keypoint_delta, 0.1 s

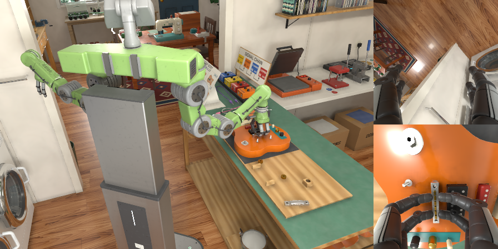R 362 897 1323, 0 100 -1, -33 1 95, 8, tips 18 -12 130, 18 11 130, -18 12 130, -18 -12 130. L -859 661 1596, -6 84 54, -47 45 -76, 126, tips 18 74 147, 18 -74 147, -18 -74 147, -18 74 147. Base. Camera 966, -3 52 85, 100 5 0

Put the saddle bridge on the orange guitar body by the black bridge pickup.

R500502500497500506502500492t500503499i500495498m500494498r500507497 L501500500499500501499500501 B500500500
